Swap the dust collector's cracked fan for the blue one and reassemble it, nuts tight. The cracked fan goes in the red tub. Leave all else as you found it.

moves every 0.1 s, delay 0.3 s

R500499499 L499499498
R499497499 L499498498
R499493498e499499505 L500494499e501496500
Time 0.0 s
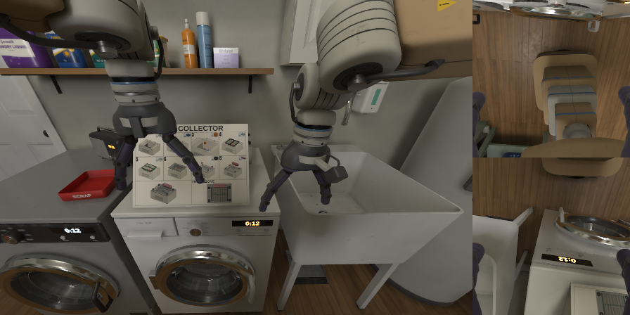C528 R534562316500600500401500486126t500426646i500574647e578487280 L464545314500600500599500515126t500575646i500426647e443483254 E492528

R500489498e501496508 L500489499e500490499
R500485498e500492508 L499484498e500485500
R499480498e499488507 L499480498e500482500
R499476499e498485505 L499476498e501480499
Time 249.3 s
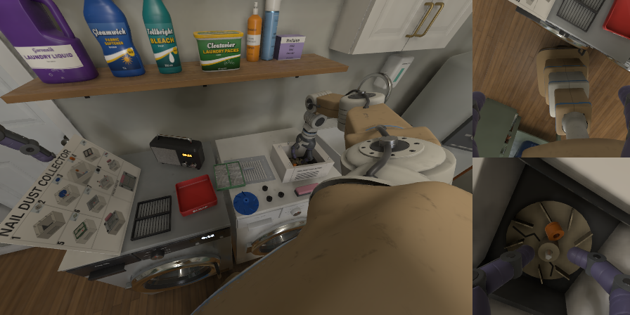C544 R581641393500600500446500584031t500476646i500523646e581550344 L415539280500600500571500571126t500575646i500426647e437477217 E455544

hold
hold
R499506497t500501500i500499500
R498513497501499500500t500502500i500497500
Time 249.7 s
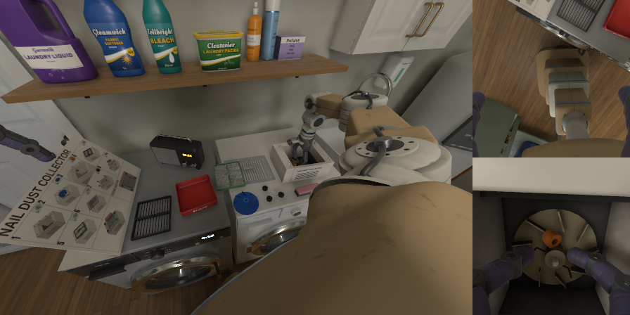C544 R579641393500600500483500599031t500476646i500523646e583550343 L416539280500600500571500571126t500575646i500426647e437477217 E455544

R498512498t500506498i500490497
R499507498t500502500i500497500
R500506498t500500501i500501501
R500506497
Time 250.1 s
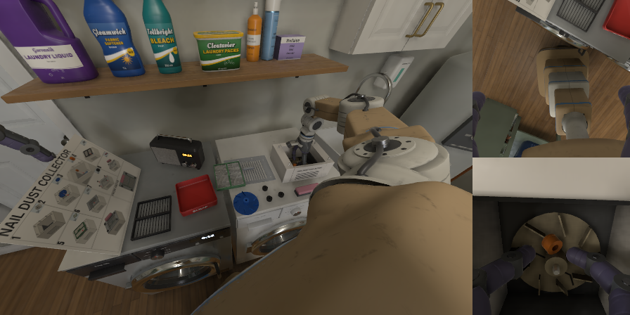C544 R578645392500600500482500598028t500477646i500522646e582552343 L415539280500600500571500571126t500575646i500426647e437477217 E455544

R500506497
R500505498i500502500
hold
R500499497
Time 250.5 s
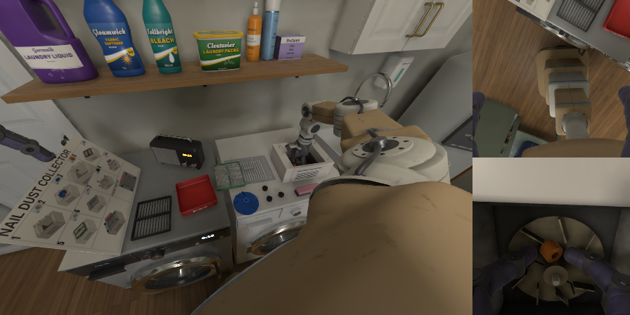C544 R578649393500600500482500598026t500478646i500521647e580554344 L416539280500600500571500571126t500575646i500426647e437477217 E455544

hold
hold
Rt500506500i500495500
hold
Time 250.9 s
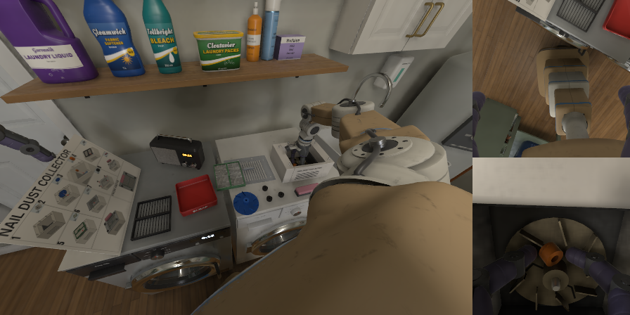C544 R578650393500600500482500598028t500478646i500522647e579555344 L416539280500600500571500571126t500575646i500426647e437477217 E455544

Rt500506500i500495500
Rt500501499i500499499
Rt500504498i500494498
Rt500507497i500489496
Rt500508497i500488496
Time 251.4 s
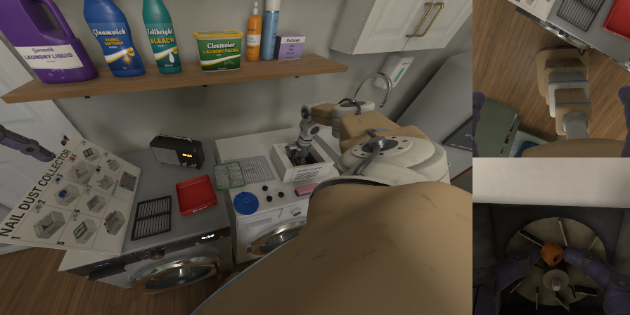C544 R578650393500600500482499598021t500482647i500519647e579555344 L416539280500600500571500571126t500575646i500426647e437477217 E455544

hold
hold
hold
hold
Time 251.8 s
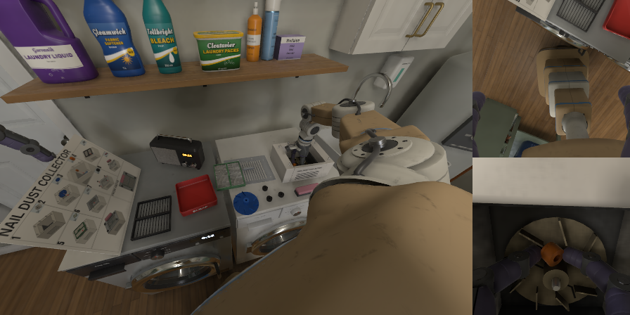C544 R578650393500600500482499598019t500483646i500518646e579555344 L416539280500600500571500571126t500575646i500426647e437477217 E455544

R500498497
hold
hold
R500494497
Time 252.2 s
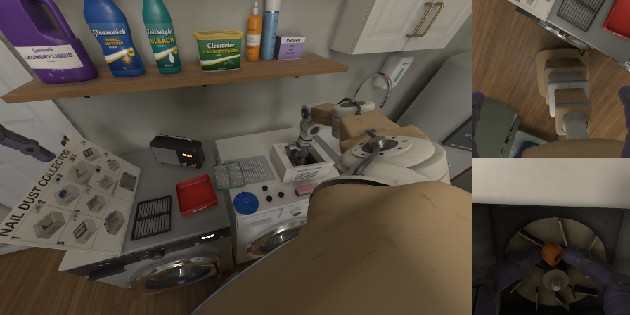C544 R578650393500600500482499598018t500483645i500518646e579555344 L416539280500600500571500571126t500575646i500426647e437477217 E455544

R500490497
R500489497
R500490497
R499493497t500504500i500495499
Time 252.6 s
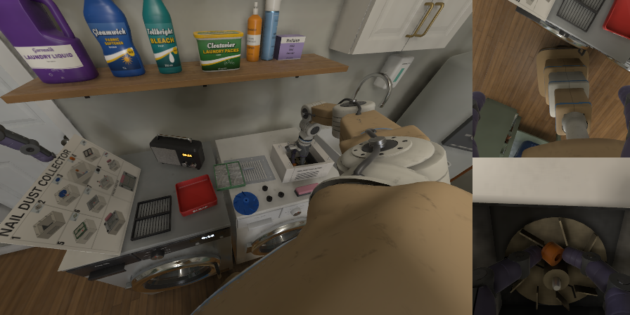C544 R579650393500600501482499598018t500484645i500518646e580555344 L416539280500600500571500571126t500575646i500426647e437477217 E455544

R499496497t500499503i500503504
Rt500499503i500503504
Rt500501502i500501503
Rt500504501i500497501
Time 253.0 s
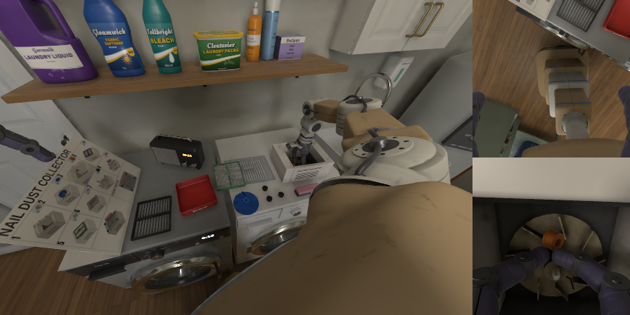C544 R578646393500600501482499598001t500490643i500508643e581553343 L416539280500600500571500571126t500575646i500426647e437477217 E455544

R499497497t500495500i500504500
R497493498
R494490498
R488492499
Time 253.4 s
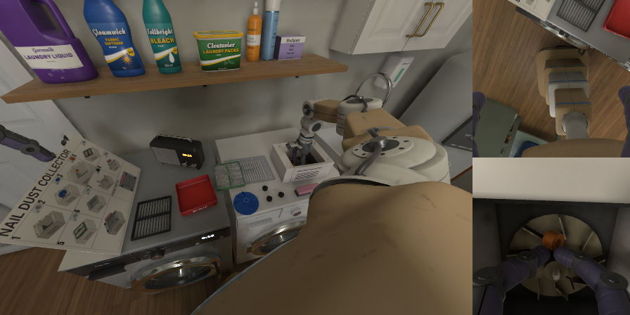C544 R578646392500600500482499598002t500491646i500510647e582553343 L416539280500600500571500571126t500575646i500426647e437477217 E455544

R484497500
R485502499
R489506499
R495509498
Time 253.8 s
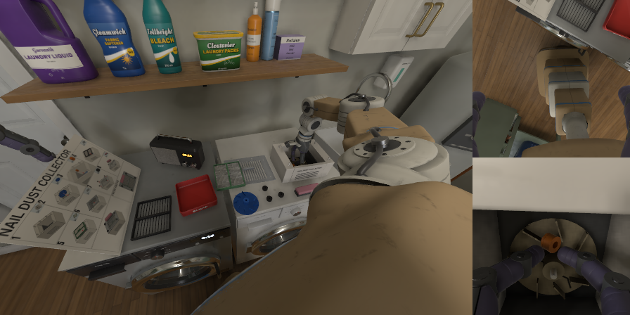C544 R576644393500600501482499598013t500485646i500514647e581552344 L415539280500600500571500571126t500575646i500426647e437477217 E455544

R499510497
R500509497500500500500
R500507498
R499503498
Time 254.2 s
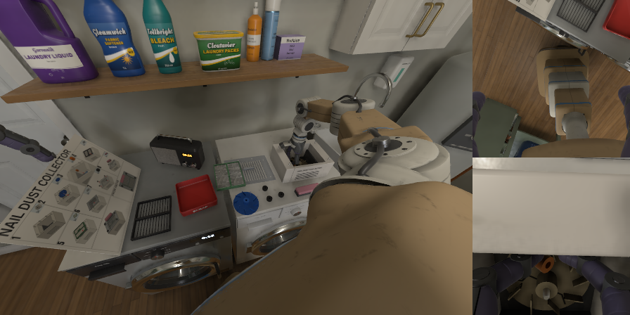C544 R571647393500600500482500598013t500485646i500515647e578554345 L416539280500600500571500571126t500575646i500426647e437477217 E455544

hold
R500498497
hold
hold
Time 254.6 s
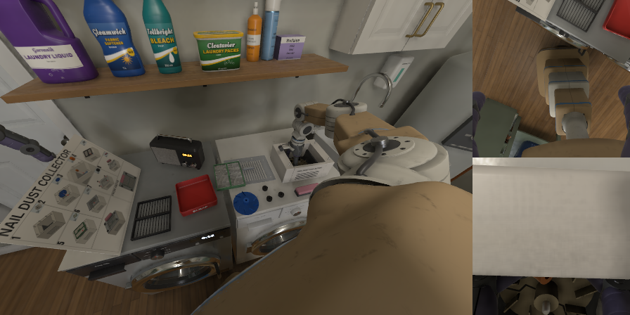C544 R571651394500600500482500598013t500485646i500515647e575556345 L416539280500600500571500571126t500575646i500426647e437477217 E455544

R501498498
R502498499
R502498499
R503499498
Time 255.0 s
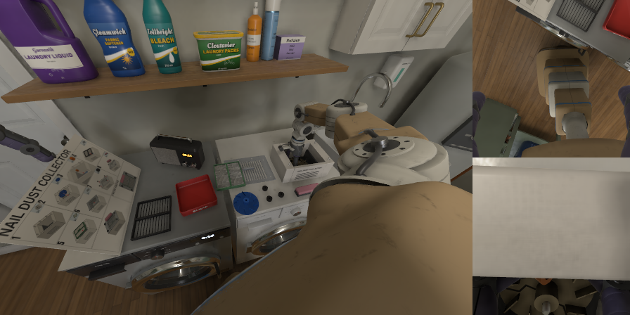C544 R571651393500600500482500598013t500485646i500515647e576556345 L416539280500600500571500571126t500575646i500426647e437477217 E455544

R503498498
R502498499
R502498499
R502498499
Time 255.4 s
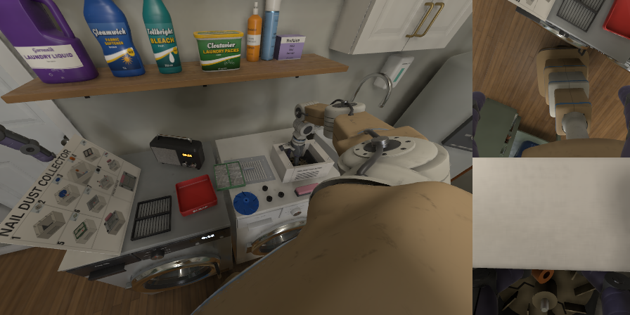C544 R572651394500600500482500598013t500485646i500515647e575557345 L416539280500600500571500571126t500575646i500426647e437477217 E455544

hold
Rt500499500
hold
hold
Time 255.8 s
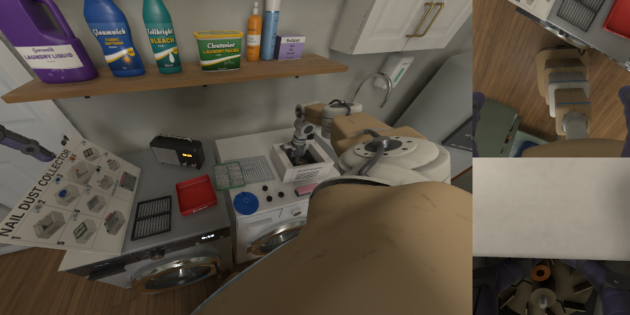C544 R573651395500600500482500598013t500485646i500514647e573557346 L416539280500600500571500571126t500575646i500426647e437477217 E455544

R499495495500500499500
R498490494
R499486495
R500485496
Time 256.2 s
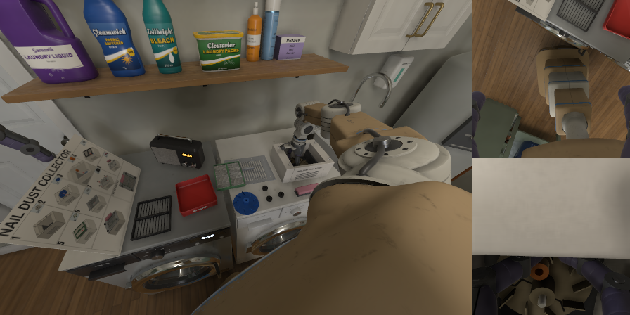C544 R573651395500600500482500598014t500484646i500514647e573557346 L416539280500600500571500571126t500575646i500426647e437477217 E455544

R501490497
R500495497
hold
hold
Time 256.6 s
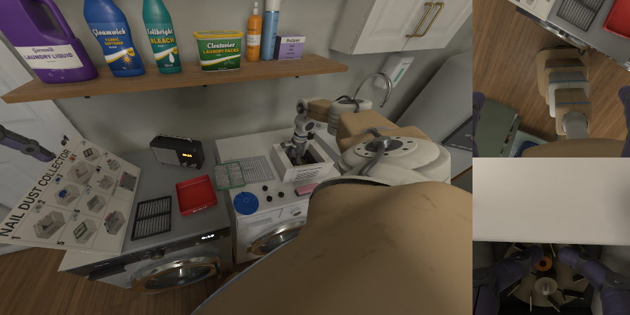C544 R573646394501600500482500598014t500484646i500514647e577554345 L416539280500600500571500571126t500575646i500426647e437477217 E455544

R504494496t500494500i500507500
R508490495500500501500t500493500i500508500
R511490495
R512492495
R508495495
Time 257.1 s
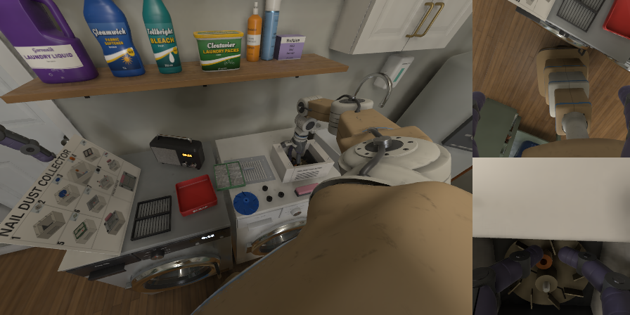C544 R574645394501600500482500598016t500483646i500515647e578553345 L416539280500600500571500571126t500575646i500426647e437477217 E455544

hold
hold
hold
R500504498t500502499i500496499
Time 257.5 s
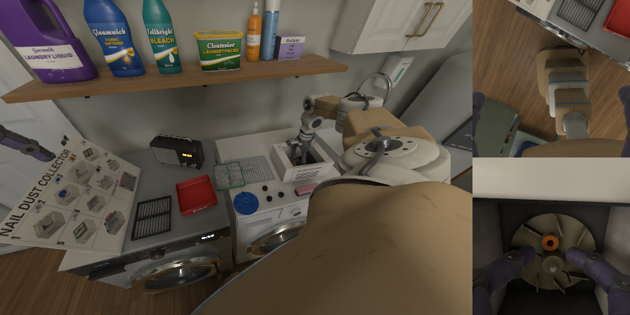C544 R578643393500600500482500598028t500477646i500522647e581552344 L416539280500600500571500571126t500575646i500426647e437477217 E455544

R501510498t500506498i500491497
R500511497t500502500i500497500
R500508497t500504499i500495498
R500506497t500498502i500504502
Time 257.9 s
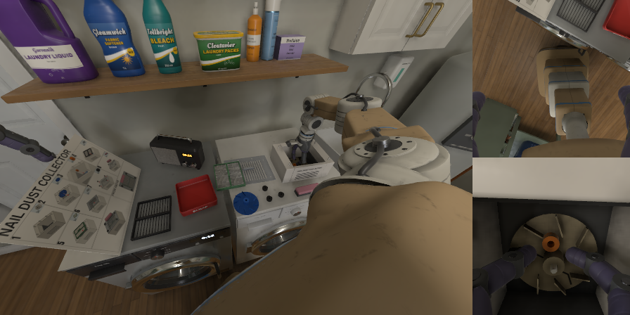C544 R578644393500600500482500598026t500478646i500521646e581552344 L416539280500600500571500571126t500575646i500426647e437477217 E455544

R499505498t500498501
R499505498
R500505497
Ri500501500
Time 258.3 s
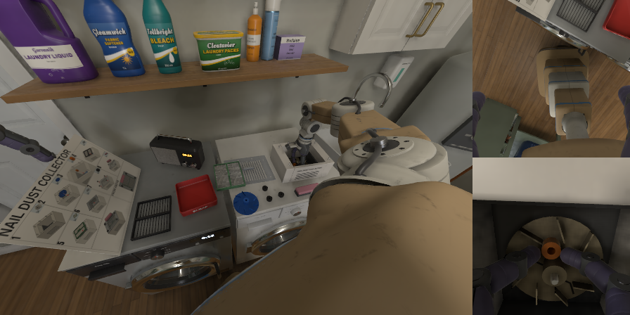C544 R578649393500600500482500598020t500481646i500518646e579555344 L416539280500600500571500571126t500575646i500426647e437477217 E455544

hold
hold
Rt500505500i500495500
hold
